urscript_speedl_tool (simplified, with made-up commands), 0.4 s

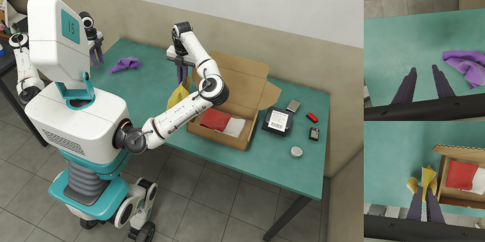R 7 789 878, 0 100 -1, 92 0 -40, 10. L -454 890 1135, 0 100 0, 34 0 94, 39. Base. Camera 1018, 0 77 63, 100 -1 0

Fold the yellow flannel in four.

right: speedl(in_tool([0.000, 0.000, 0.000, 0.00, 0.00, 0.00]), a=5)
right: rq_move(242)
left: speedl(in_tool([0.000, 0.000, 0.000, 0.00, 0.00, 0.00]), a=5)
left: rq_move(178)
set_base([0.000, 0.000, 0.000])
